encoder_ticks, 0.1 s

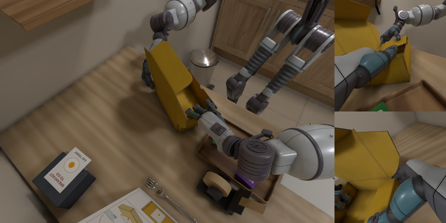R joints 30 35 -21 108 64 -48 45, 643 -98 838, -7 84 -53, 99 -2 -17, 106, tips 42 -5 152, 30 121 155, 6 122 155. L joints 42 40 -29 91 103 -66 -61, 619 157 786, -11 -44 -89, -28 87 -40, 0, tips 84 -118 97, 33 -97 127, 7 -101 135. Torso joints 490. Base. Camera 901 369 1381, -28 -48 -84, -86 50 0
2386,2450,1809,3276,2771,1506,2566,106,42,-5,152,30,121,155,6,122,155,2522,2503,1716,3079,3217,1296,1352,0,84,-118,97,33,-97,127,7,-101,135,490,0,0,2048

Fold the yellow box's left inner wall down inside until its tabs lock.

2387,2455,1807,3264,2792,1516,2526,92,21,-2,153,29,119,155,6,119,154,2514,2496,1721,3056,3221,1300,1339,0,84,-118,98,33,-95,127,6,-91,133,488,0,0,2048
